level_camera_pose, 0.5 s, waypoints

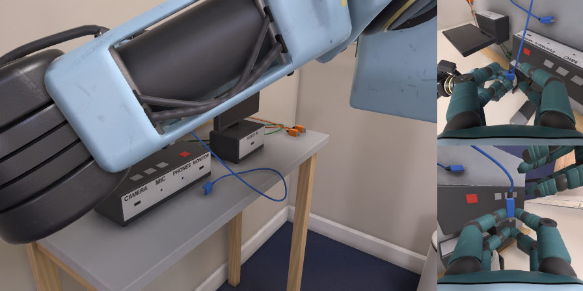R -118 243 738, -32 70 -64, -44 -71 -56, 6, tips 19 -11 130, 19 11 131, -19 5 130, -19 -5 130. L -80 223 671, 8 64 76, -44 71 -55, 31, tips 19 23 131, 19 -23 131, -19 -23 131, -19 23 131. Base. Camera 417, 0 40 92, 100 0 0
R470561434468570436456429444006t500500500i500500500m500500500r500500500 L480556418508564576456571445031t500500500i500500500m500500500r500500500 B500500500

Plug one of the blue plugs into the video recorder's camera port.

R471561434468570436457429444000t500511496i500480490m500484491r500517491 L480559422508563577458573446031t500499500
